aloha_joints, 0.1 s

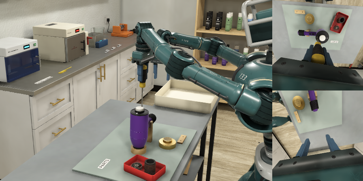R joints 101 49 -85 88 -84 104 -45, 501 -279 1111, 0 0 -100, 100 -8 0, 55. L joints 109 -4 -87 46 -77 104 -142, 533 -33 1177, 1 0 -100, 26 97 0, 29. Torso joints 427. Base. Camera 149 1352 1622, 27 -90 -33, -96 -29 2
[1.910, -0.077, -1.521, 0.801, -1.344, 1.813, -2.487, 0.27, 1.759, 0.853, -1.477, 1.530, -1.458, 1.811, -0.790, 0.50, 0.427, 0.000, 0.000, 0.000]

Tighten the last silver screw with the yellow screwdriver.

[1.901, -0.082, -1.511, 0.800, -1.363, 1.817, -2.782, 0.01, 1.759, 0.852, -1.477, 1.528, -1.459, 1.811, -0.792, 0.50, 0.427, 0.000, 0.000, 0.000]
